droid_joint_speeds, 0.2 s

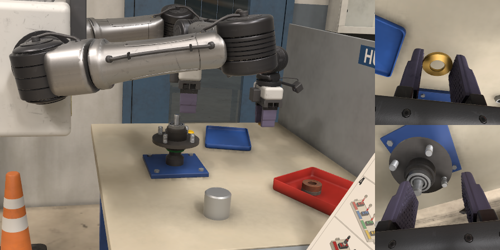R joints 102 22 -93 121 100 -85 111, 372 -17 183, 1 1 -100, -21 -98 -1, 56. L joints 100 17 -110 73 104 -77 53, 623 80 114, 0 0 -100, 0 -100 0, 35. Torso joints 293. Base. Camera 89 -1163 471, 23 93 -28, 97 -23 6

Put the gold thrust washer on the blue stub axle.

[-0.14, 0.56, -0.07, 0.13, -0.17, -0.02, -0.70, 0.57, 0.22, 0.25, 0.07, 0.94, -0.07, 0.00, 0.67, 0.99, 0.000, 0.000, 0.000, 0.00]
